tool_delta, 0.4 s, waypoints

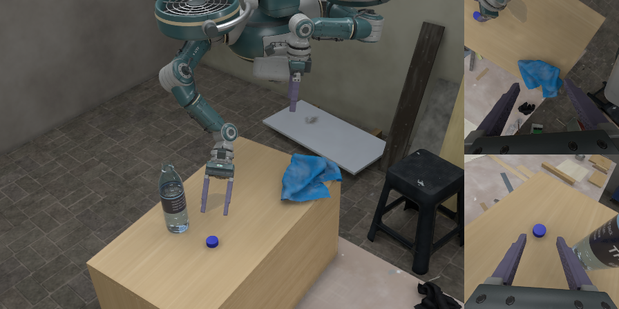R -135 1096 1219, -19 65 -73, -98 -10 16, 54. L 110 886 1447, -14 99 -9, 2 9 100, 80. Camera 1549, -5 59 80, 100 8 0

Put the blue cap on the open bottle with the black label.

R505496536494511519500 L500500500
